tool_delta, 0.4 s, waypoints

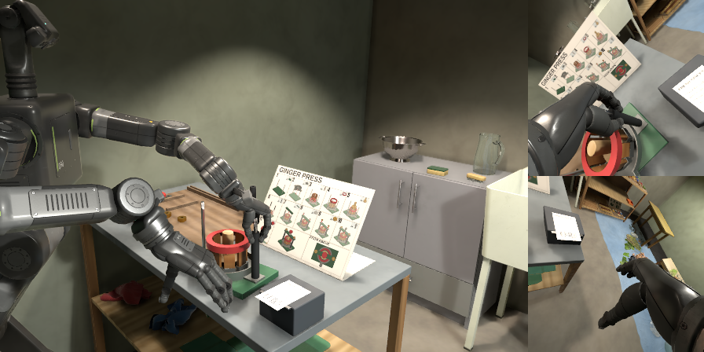R -125 444 703, 0 100 0, 100 0 -4, 96, tips 15 -12 123, 21 106 124, 4 106 125, -13 107 122, -28 104 102. L -17 484 1059, -1 100 6, -82 3 -57, 12, tips 13 -34 124, 23 -57 124, 5 -64 125, -10 -43 56, -22 -42 51. Base. Camera 1434, 0 28 96, 100 -1 0

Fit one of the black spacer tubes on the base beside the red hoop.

R500500500t500500500 L500500499500500500501t500501500i500498500m500499500r500500500l501501500 B500500500
